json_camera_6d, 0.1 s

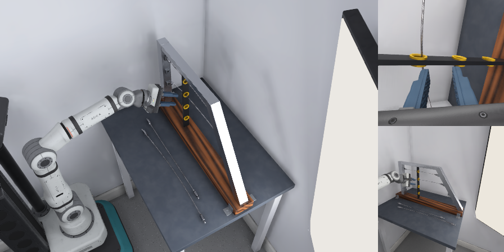R -65 -112 1499, 84 0 54, -26 88 40, 30. Base. Camera 1322, -1 -64 -77
{"arm": {"position": [-0.065, -0.112, 1.499], "rotation": [0.473, 0.479, -0.739, -0.259, 0.878, 0.403], "gripper": 0.030}, "base": [0.000, 0.000, 0.000]}

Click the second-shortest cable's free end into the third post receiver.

{"arm": {"position": [-0.092, -0.147, 1.537], "rotation": [0.464, 0.423, -0.778, -0.221, 0.906, 0.361], "gripper": 0.030}, "base": [0.000, 0.000, 0.000]}
